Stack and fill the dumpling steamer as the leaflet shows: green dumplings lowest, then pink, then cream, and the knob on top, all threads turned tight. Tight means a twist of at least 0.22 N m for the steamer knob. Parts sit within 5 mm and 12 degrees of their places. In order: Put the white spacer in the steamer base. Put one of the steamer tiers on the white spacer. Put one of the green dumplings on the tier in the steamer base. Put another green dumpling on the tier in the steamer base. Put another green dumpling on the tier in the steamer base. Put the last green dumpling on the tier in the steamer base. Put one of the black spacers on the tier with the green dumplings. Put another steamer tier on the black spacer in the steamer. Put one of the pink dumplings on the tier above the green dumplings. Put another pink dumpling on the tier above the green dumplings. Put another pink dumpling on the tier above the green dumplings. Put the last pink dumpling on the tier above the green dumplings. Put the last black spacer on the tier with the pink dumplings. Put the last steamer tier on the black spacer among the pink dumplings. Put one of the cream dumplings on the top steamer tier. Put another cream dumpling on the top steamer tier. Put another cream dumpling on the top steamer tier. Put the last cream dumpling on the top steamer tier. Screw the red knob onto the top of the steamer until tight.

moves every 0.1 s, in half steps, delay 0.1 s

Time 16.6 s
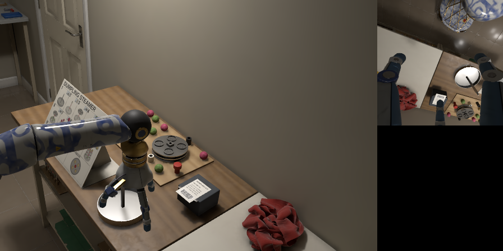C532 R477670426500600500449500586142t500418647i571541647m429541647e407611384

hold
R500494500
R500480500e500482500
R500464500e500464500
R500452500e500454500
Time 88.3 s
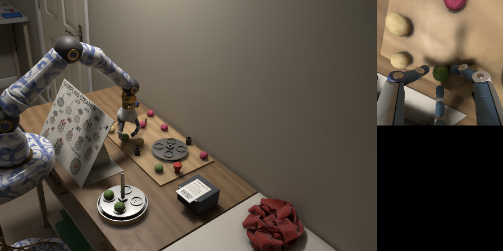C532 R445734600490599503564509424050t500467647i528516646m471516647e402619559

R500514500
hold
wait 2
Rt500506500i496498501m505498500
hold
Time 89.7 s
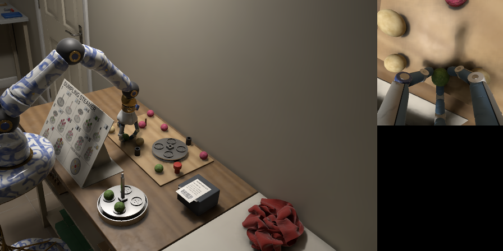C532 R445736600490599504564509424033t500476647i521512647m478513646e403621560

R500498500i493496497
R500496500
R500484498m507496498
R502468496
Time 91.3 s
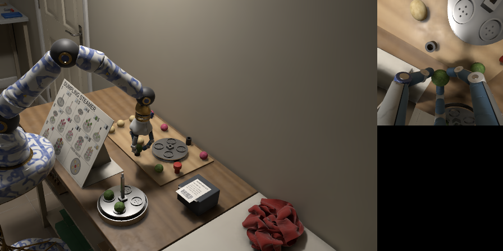C532 R466721557490599504564509424031t500477646i520512646m479512646e405614538

R520492397
R514494397i495496498m506496497
R510494396
R506494396
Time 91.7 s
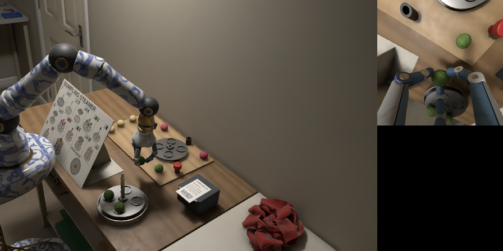C532 R471719532491599503564509424031t500477646i520511646m480512646e407614526

R504494396
R502494394
R502496398
R501500404
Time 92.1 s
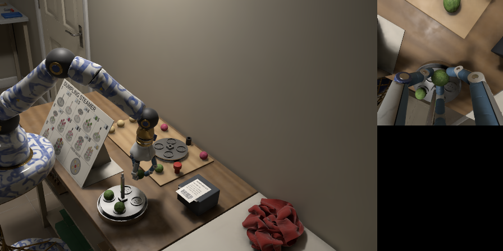C532 R472718512491600504564509424030t500477646i521511646m480512646e407615519

R502506422
R502512446
R500512470
Ri495497499m504496498
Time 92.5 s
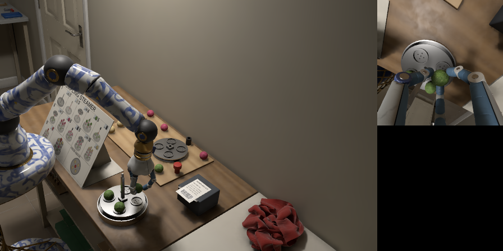C532 R472720495490599504564509424030t500477646i521511646m480512646e409618511

hold
hold
hold
R498520500
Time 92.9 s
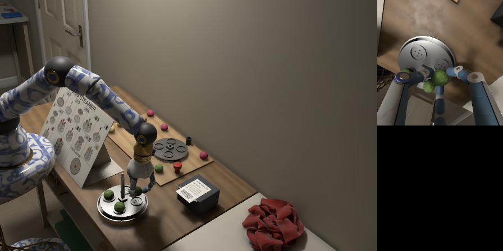C532 R472720494491600503564509424031t500477646i521511647m480511646e409618511

R498538500
R498542500
R498536500
R498520500
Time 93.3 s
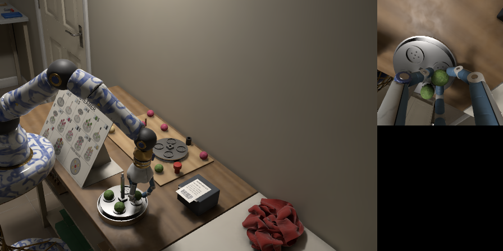C532 R472726494491599503564509424031t500477646i521511647m479511646e411620510

R500506500
hold
hold
Rt500503499i497498499m503498499
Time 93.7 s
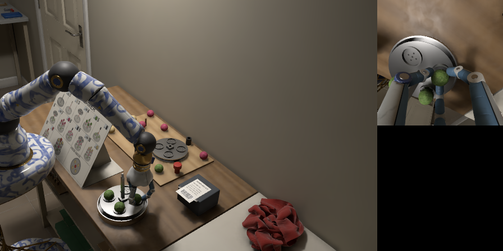C532 R472729494491600503564508424031t500477646i521511647m479511646e412621510

Rt500499500i499500500m501500500
R500498500i501501500m499500500
Rt500498500i502501500m498501500
Rt500498500i502501500
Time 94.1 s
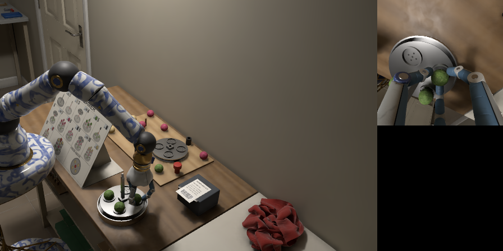C532 R472729494491600503564508424033t500476647i522512647m478512646e412621510

Rt500497500i503501500m498501500
Rt500493500i506504500m494504500
Rt500493500
hold
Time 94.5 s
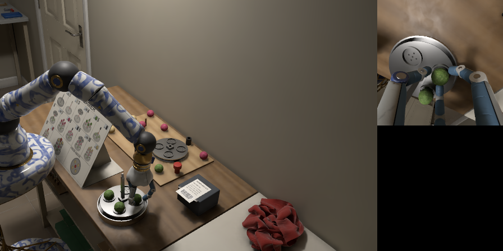C532 R472729494491600503564508424045t500469647i527515647m474515646e412621510

hold
hold
hold
R500490502
R502472504
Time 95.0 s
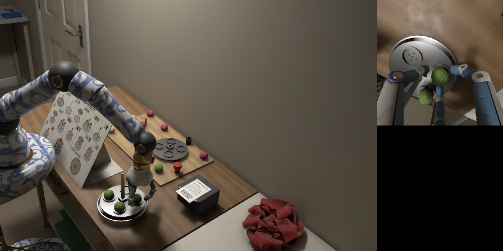C532 R472728494491600503564509424050t500467647i528516647m472516646e412621510

R506456521498506500500
R514452549496514498500
R522462578494520494500e489480541
R527478594493526491500e494486550
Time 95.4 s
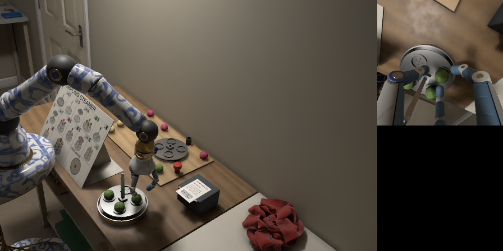C532 R474720501492600502559506420050t500467647i528516647m472516646e410618514

R529494600493528491500
R530502605493528491500
R530508603493528489500
R530510603495528490500
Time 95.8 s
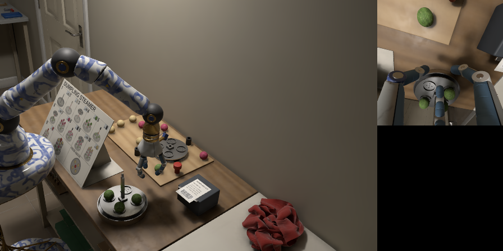C532 R481719525499600496539497408050t500467647i528516647m472516646e410617529

R529512600495526490500
R529514596495524490500
R522516578497520490500
R516518551499514492500
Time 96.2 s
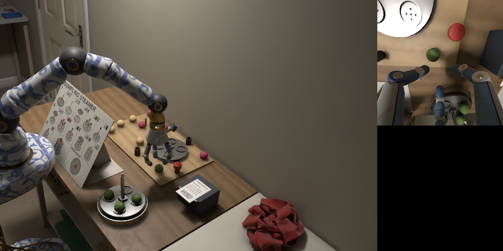C532 R487722545505600492522491403050t500467647i528516647m472516646e412622542

R508516527500508496500
R503508510
hold
R500498500
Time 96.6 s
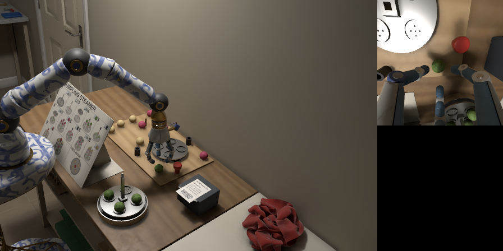C532 R488724549506599492518491402050t500467647i528516647m472516646e413624545

hold
R500508500
R500524500
R500538500
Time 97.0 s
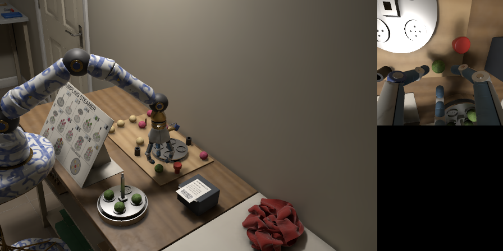C532 R488725549507599492518491402050t500467647i528516647m472516646e413624545

R500546500
R500544498
R500534500
R500520500
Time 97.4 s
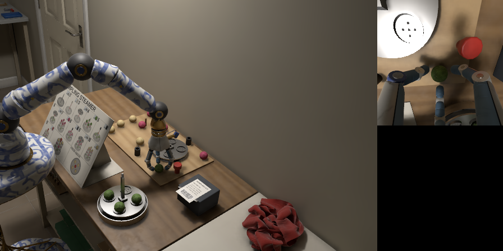C532 R488735548506599492518491402050t500467647i528516647m472516646e416628545

hold
R500502500
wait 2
Rt500505500i495497500m504498500
hold
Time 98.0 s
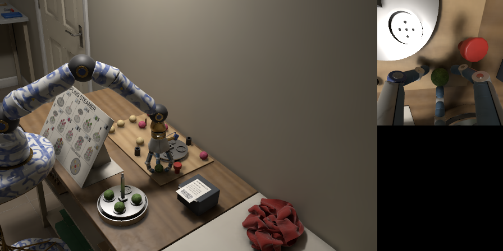C532 R488736549506599492518491402050t500467647i528516647m472516646e417629546

Rt500505500i495497500
Rt500505500i495497500m504498500
Rt500505500i495497500m504498500
Rt500505500i495497500m504498500
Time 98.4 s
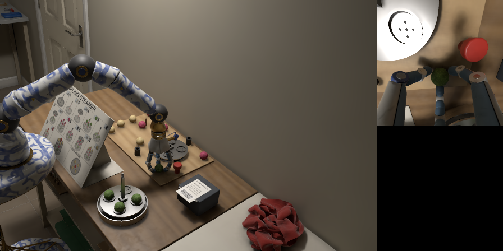C532 R488736549507599492518491402037t500474647i522513647m476514646e417629546

Rt500501500i499499500m504498500
Rt500503499i495497498m504498499
Rt500506497i492495496m507496497
Rt500505498i493496497m505497498
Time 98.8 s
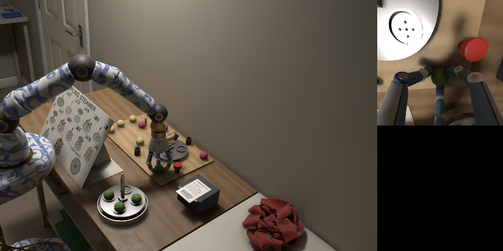C532 R488736549507599492518491402034t500475647i521512647m478513647e417629546

R500498500i495497497m504498498
R500496500t500503499
R494488494i495497498
R487476483500502500500
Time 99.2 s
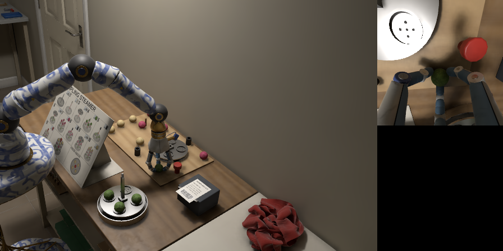C532 R488735548507599492518491402033t500476646i520511646m478513646e416628545

R475466464500506500500
R460462443500508500500m504497498
R447462426500510500500t500504498i494497498m505497498
R442462417500510500500
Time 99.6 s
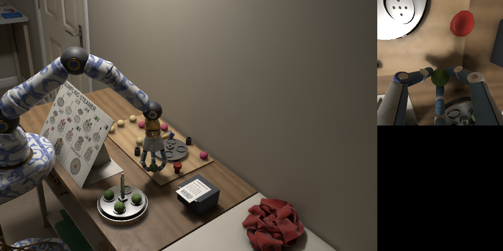C532 R482729539507599492514491401032t500476646i520511646m478512646e412622542

R442466415500510502500t500505498i493497497m506497498e459450457
R440468413498510502500e459456457
R442470415498510502500i494496498
R444474420500510502500
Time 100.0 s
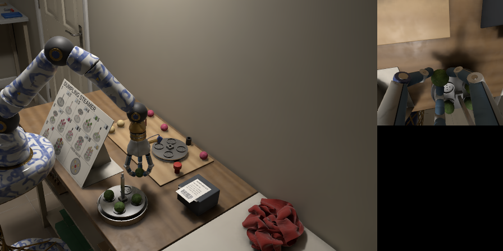C532 R469722521507599491506491401031t500476646i519512646m478512646e402610533

R453484432500510502500
R467496453500506502500
R482502475
R493504489
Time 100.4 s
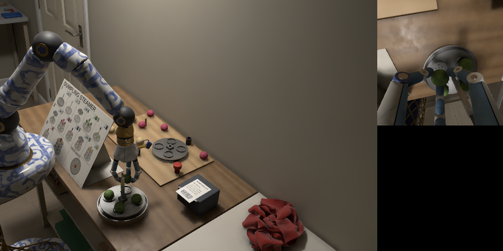C532 R460719508506599491501491400031t500477646i520511647m479512646e396605527

hold
R500500500
hold
R500510500
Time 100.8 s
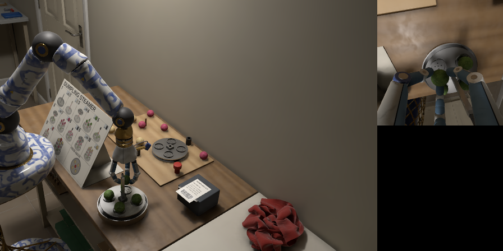C532 R460720508505599491501491400031t500477646i519511647m479512646e396605527

R502530500
R502542500
R502538500
R500526500
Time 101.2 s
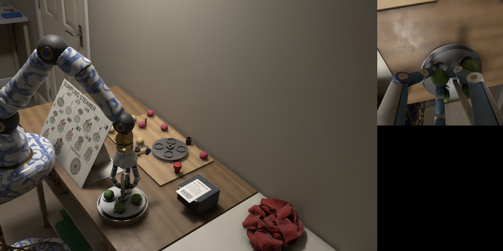C532 R460726508505599491501491400031t500477646i519511647m479512646e399607527

hold
R500502502
hold
R500500500
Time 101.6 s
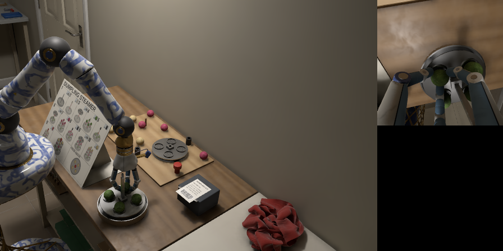C532 R460729508505599491501491400031t500477646i519511647m479512646e401609527

Rt500502500i497498499m503499499
R500498500t500499500i499500500m501500500
Ri501501500m499501500
Rt500498500i502501500m498501500
Rt500498500i502501500m498501500
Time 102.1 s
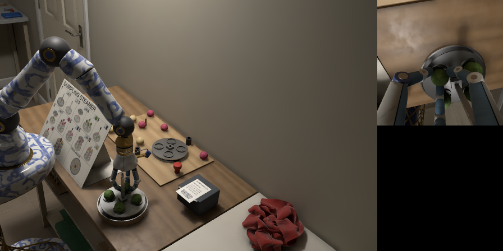C532 R460729508505599491501491400033t500475646i520512647m478512646e401609527

Rt500497500i503501500m497501500
Rt500495500i506504500m496503500
Rt500495500
Rm497502500
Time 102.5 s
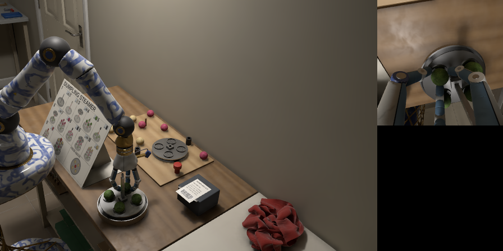C532 R460728508505599491501491400042t500471646i524514647m475514646e401609527

hold
R500490502
R502472506
R510462525
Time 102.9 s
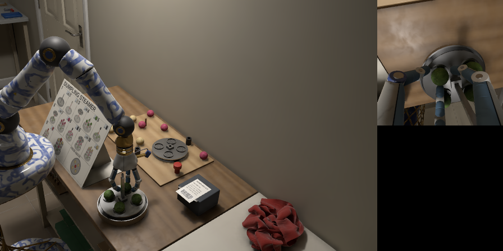C532 R460727508505599491501491400047t500468646i527516647m473516646e399607528

R522468554502502502500
R534480579504502502500
R541492593504500502500
R541498599504500502500
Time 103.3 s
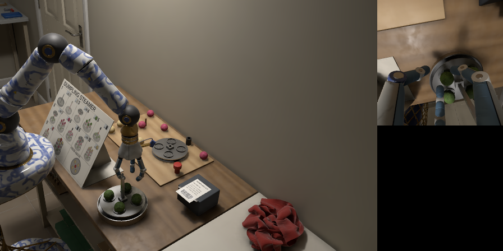C532 R466721521504600493500493400047t500468646i527516647m472516646e400609534

R537502601504500502500
R522502602504500502500
R502502604506500502500
R482502605e492502529
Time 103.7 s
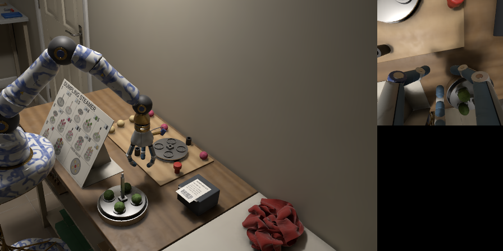C532 R472721543502600495500495400047t500468646i527516647m472516646e403613543

R472502602504500500500e486498529
R468500600506500502500e485498533
R469502596
R474510578504500502500
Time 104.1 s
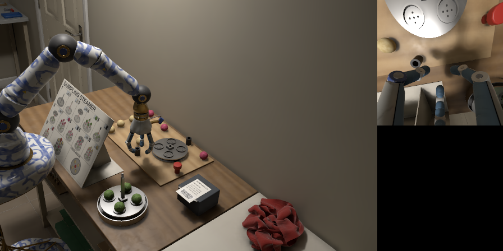C532 R466722565501600498500498400047t500468646i527516647m472516646e400613550

R482518551
R490516525
R497508508502500500500
hold
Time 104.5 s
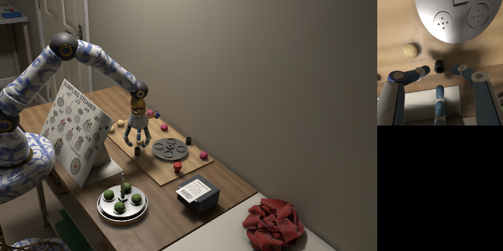C532 R462725574500600499500499400047t500468646i527516647m472516646e400614553

hold
hold
R500520500
R500540498
